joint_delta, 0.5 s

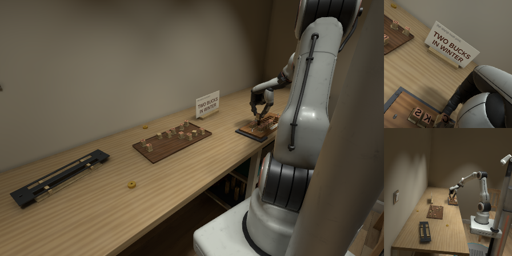R joints 58 17 100 27 64 -107, 472 -408 881, 2 0 -100, 99 14 2, 4, tips 22 49 176, 22 83 177, 9 64 89, -14 61 80, -31 60 72. Torso joints 376. Base. Camera -101 355 1264, 75 -48 -46, -54 -84 -2

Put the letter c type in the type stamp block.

R500514519526472480496t502515495i503484494m500500500r500500500l501499500 B500500500
